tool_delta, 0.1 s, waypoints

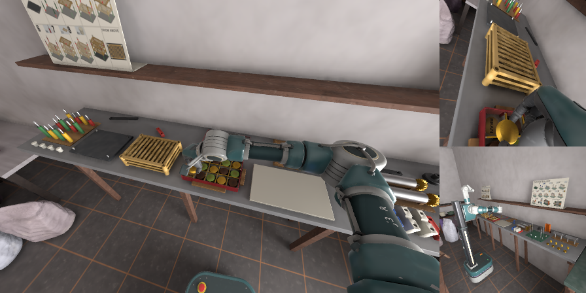R -104 479 349, -4 100 4, -74 -5 67, 17, tips 15 24 124, 15 68 125, 7 43 68, -10 41 61, -21 40 55. Base. Head 9 46. Camera 543, 0 72 70, 100 0 0

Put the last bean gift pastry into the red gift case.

R510513507499500500485t500506499i501495499m500500500r500500500l501500500 B500500500 E496499
